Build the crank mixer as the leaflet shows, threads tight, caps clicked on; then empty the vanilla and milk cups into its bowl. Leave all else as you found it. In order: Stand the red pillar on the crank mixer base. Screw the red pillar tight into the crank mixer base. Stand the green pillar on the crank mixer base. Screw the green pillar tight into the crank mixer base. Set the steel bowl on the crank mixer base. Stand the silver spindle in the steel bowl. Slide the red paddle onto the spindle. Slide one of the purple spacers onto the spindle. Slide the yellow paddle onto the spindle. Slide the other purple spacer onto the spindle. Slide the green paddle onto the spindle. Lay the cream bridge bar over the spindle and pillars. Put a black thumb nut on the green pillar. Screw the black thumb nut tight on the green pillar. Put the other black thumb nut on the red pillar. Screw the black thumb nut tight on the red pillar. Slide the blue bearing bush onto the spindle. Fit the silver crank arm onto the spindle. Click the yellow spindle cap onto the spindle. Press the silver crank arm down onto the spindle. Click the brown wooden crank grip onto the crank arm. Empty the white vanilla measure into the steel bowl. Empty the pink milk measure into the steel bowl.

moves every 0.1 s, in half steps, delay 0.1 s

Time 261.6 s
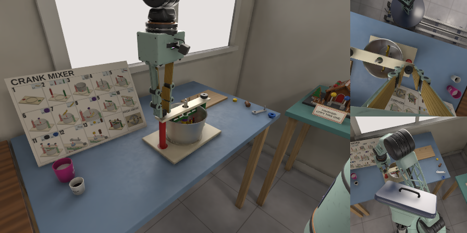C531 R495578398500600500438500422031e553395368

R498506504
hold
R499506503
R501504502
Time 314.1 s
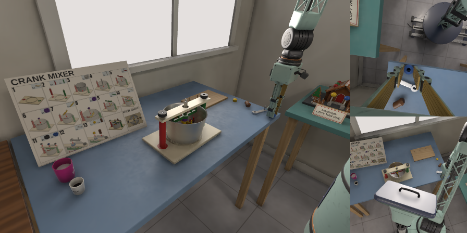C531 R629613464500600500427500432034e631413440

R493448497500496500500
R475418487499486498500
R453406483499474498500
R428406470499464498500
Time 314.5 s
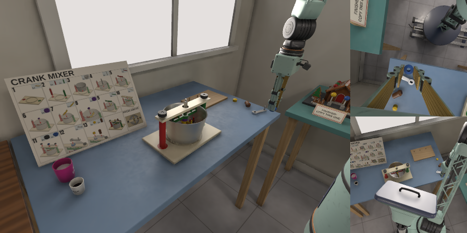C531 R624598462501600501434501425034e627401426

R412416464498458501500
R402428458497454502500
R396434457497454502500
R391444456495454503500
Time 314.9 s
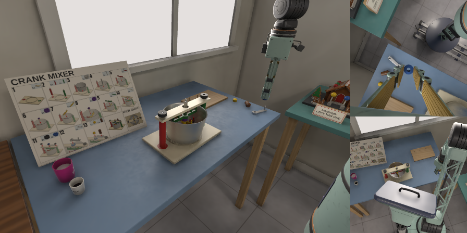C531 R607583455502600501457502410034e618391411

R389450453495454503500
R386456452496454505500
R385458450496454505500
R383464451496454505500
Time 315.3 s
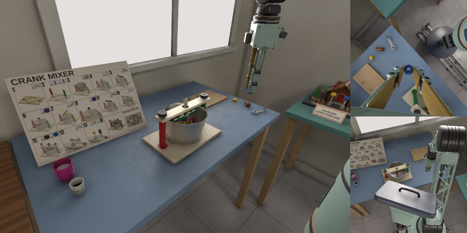C531 R584572446502600502489502401034e606384395

R383468451495452503500
R383472451496454505500
R380476451496454505500
R379480449496454505500
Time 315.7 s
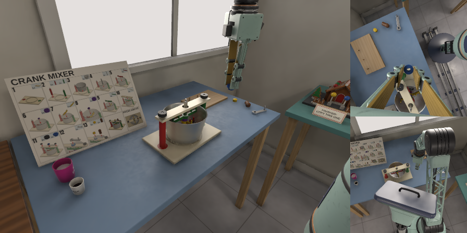C531 R556565435502600502528501404034e594381382

R379484449496454505500
R380490451496454505500
R382494450496456505500
R390504454496464505500
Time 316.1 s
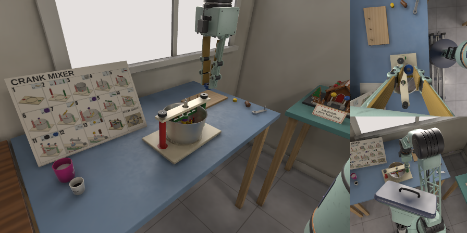C531 R531562424502600502558500418034e582383375

R406512461496474505500
R435522473496486505500
R463528483
R487524494499498506500
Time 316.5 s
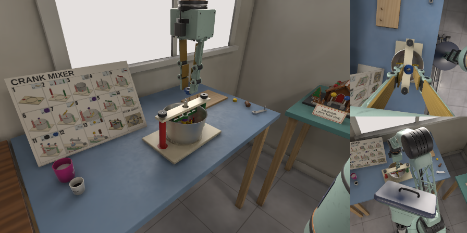C531 R517565418502600501567499426034e573386374

R496516498
hold
R500504500
hold
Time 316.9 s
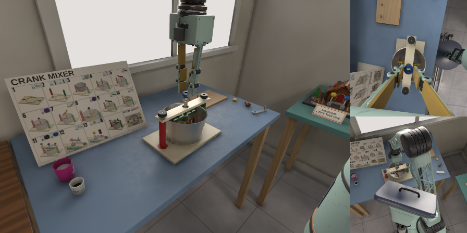C531 R516567418500600500568500426034e571388375

hold
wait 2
R499502498
R497504499
R498508501
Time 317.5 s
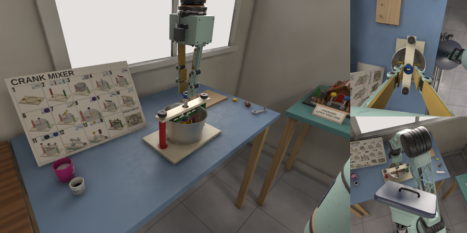C531 R516568418500600500568500426034e571388375

R500510500
R500510500
R500510500
R500510500
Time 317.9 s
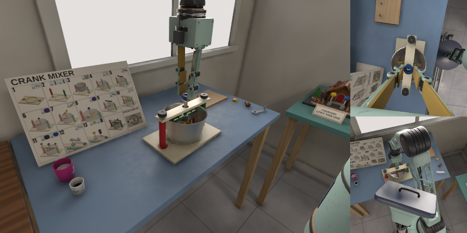C531 R516570418500600500568500426034e570389376

R500512500
R500512500
R500512500
R500510500
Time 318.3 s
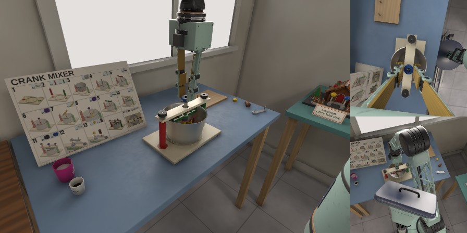C531 R516572418500600500568500426034e568390378

R500510500
R500510500
R500510500
R498510501
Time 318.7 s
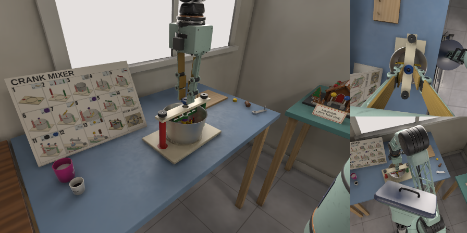C531 R516575418500600500568500426034e567391379

R497510499
R499510498
R502510499
R500512500
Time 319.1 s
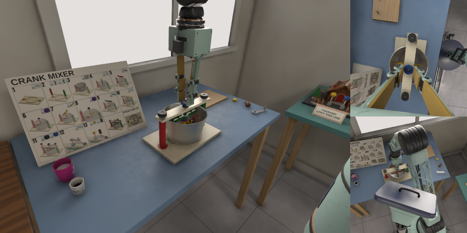C531 R516576418500600500568500426034e566392379

R500512500
R500512500
R500514500
R500500500
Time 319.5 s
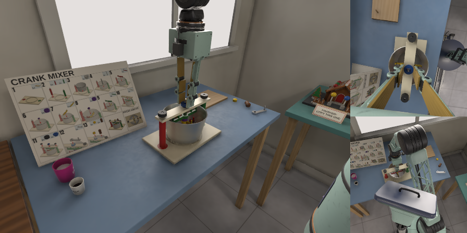C531 R516578418500600500568500426034e564393380

hold
hold
hold
hold
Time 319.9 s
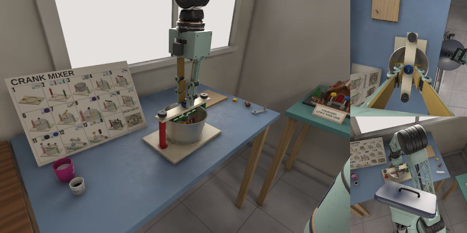C531 R516578418500600500568500426034e565393380

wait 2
R500502500
R500504500
R500508500
R500512500
R500516500
R500518500
R500520500
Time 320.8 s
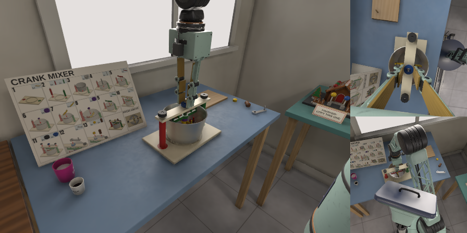C531 R516578418500600500568500426034e564393380

R500520500
R500520500
hold
hold
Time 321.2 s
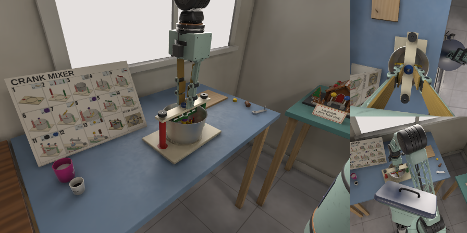C531 R516579418500600501568500426034e564394381

R498500501
hold
hold
hold
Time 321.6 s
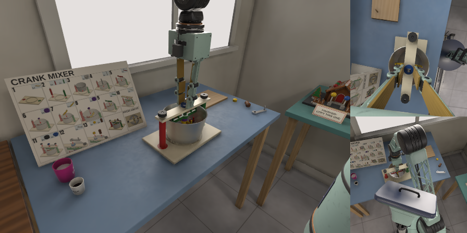C531 R515579418500600500568500426034e564393381

hold
R500500500
hold
hold
R500500500500500500511
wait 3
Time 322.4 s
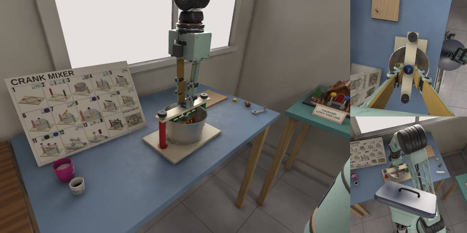C531 R515579418500600500568500426045e564393381

hold
hold
R500486500
R502470499
R508458502
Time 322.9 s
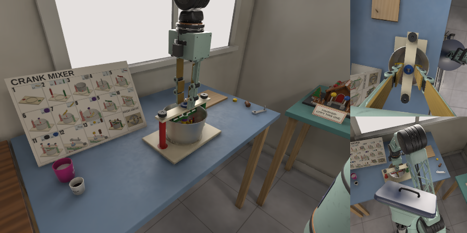C531 R515578418500600500568500426046e565393380

R520458509
R546466527497502499500
R576476544497506499515
R597490559499508498500
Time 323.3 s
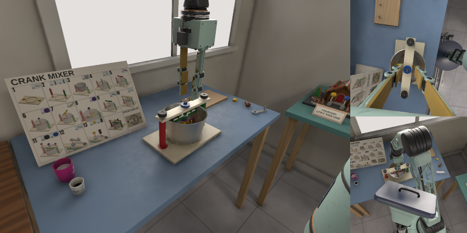C531 R522569422500600500567500426046e576387379

R610498560502508499500
R612508564502508499500
R615512564501510497500
R613518565501510494500
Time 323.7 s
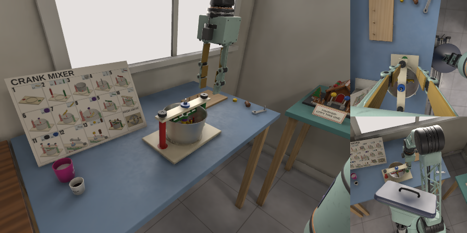C531 R542569433498600499563501422061e586385385

R612522564501510494500
R611528562502510496500
R611530562504510495500
R608536561503508493500
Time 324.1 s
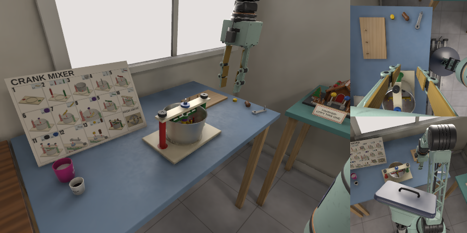C531 R569574448497600498556500417061e600387399

R608542561503508493500
R608548561504510495500
R604554559502510496500
R598564556502510496500
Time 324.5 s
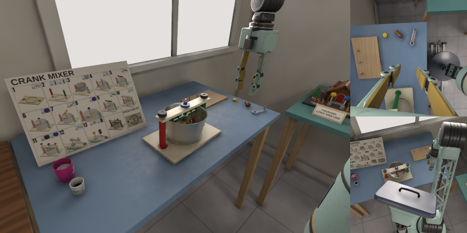C531 R592583461498600499551500414061e611394414

R590574551503508493500
R569576537504506495500
R545572526504506495500
R525560513
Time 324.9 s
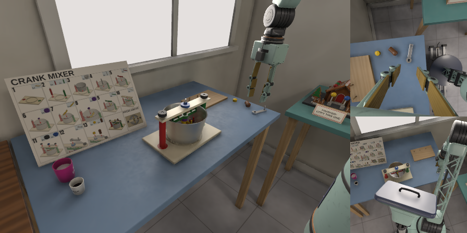C531 R607596470498600498546499411061e618402427

R509544506
R501526502
R500516500
hold
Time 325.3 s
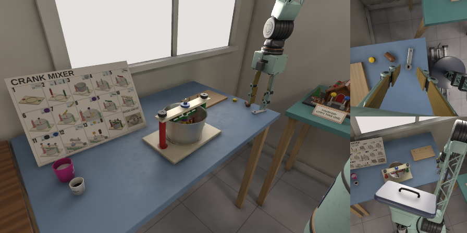C531 R611606472500600499545499411061e617410435

hold
hold
R498518501
R498534501
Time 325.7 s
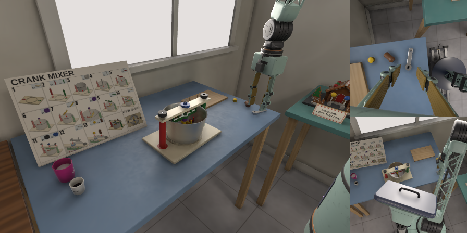C531 R611606472500600500545500411061e617411436

R498542501
R499534498
R500522500
R500514500
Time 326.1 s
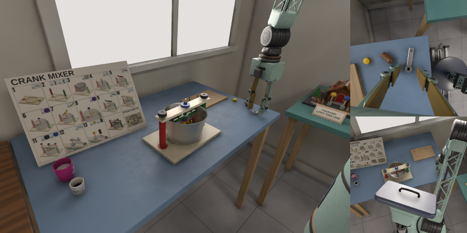C531 R610614472500600500545500411061e616415441

hold
hold
R500500500
R500500500500500500460
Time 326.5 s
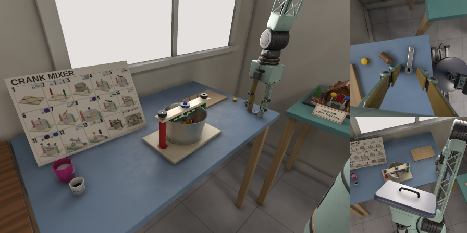C531 R610615472500600500545500411061e616417442

R500502500500500500460
R500500500500500500460
hold
R500500500500500500467
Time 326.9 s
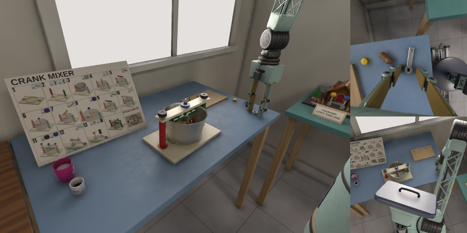C531 R610616472500600500545500411042e616417442

hold
hold
hold
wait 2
R499476498
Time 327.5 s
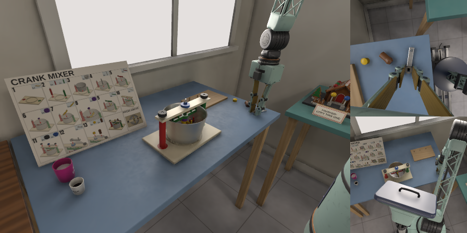C531 R610616472500600500545500411026e616417442

R493448497
R477416486500496500500
R459404477500494500500
R437402462499492498500
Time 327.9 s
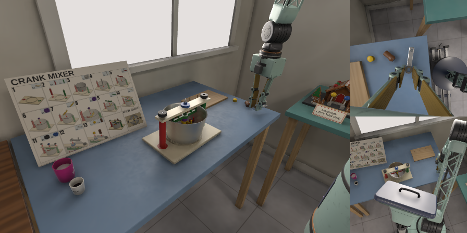C531 R607603470500600501546501411026e614405429

R421410455497490499500
R408422450496490500500
R403430446497490502500
R397440443498490504500
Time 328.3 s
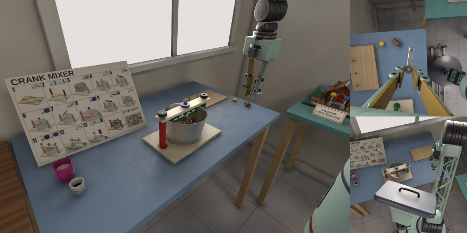C531 R590584460502600501552500415026e605392409

R396448441498490504500
R395454439495490503500
R392458439495488503500
R389462438495488503500
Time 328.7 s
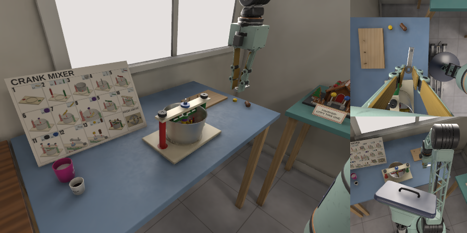C531 R568573448502600502558500419026e595386393

R388468436496490505500
R388474436496490505500
R387478435496490505500
R385484436496490505500
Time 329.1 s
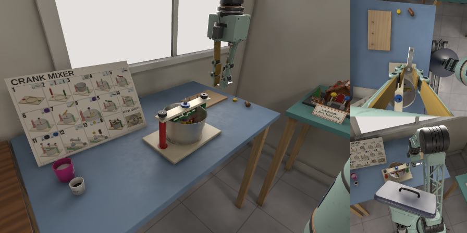C531 R548567436502600502564500423026e588384384

R386490438498490504500
R397502443498492504500
R413512449496494505500
R440522465
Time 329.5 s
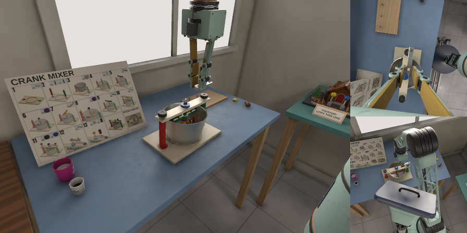C531 R522565422502600502569500428026e574386375

R466526481
R487524494498500504500
R494516499
hold
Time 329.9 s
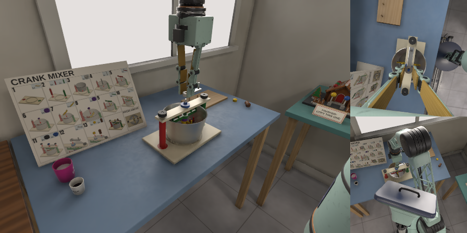C531 R516569419500600500570500428026e570388376

R500504500
hold
hold
hold
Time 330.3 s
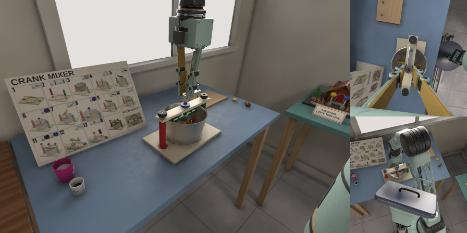C531 R516570419500600500570500428026e570389377

hold
R499502498
R500506496
R500510496
R499510498
R500510500
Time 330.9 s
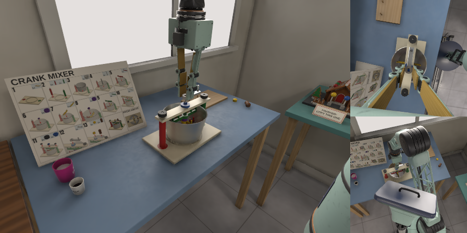C531 R515571418500600500570500428026e569390377

R500510500
R500512500
R500510500
R500510500
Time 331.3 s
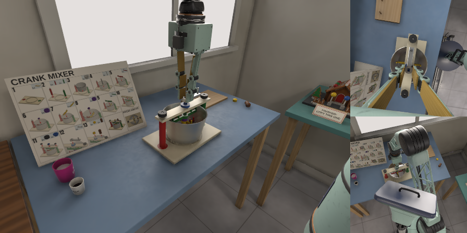C531 R515574418500600500570500428026e567391378

R500510500
R498510501
R500510500
R500510500
